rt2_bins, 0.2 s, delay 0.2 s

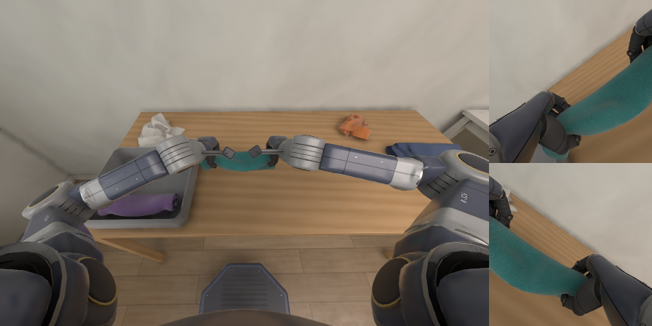R 480 -93 978, 13 9 -99, 99 4 13, 28, tips 15 28 124, 21 70 126, 4 71 125, -13 65 122, -28 67 110. L 478 103 977, 14 -9 -99, -99 4 -14, 31, tips 15 -24 124, 21 -70 125, 4 -71 126, -12 -66 122, -28 -67 109. Base. Head 0 52. Camera 109 -1 1427, 62 0 -79, 0 -100 0

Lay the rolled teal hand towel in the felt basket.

0 128 129 128 128 128 128 181 128 128 128 128 128 128 128 128 128 128 128 128 128 128 128 128 129 128 128 128 128 175 128 128 128 128 128 128 128 128 128 128 128 128 128 128 128 127 178 128 128 128
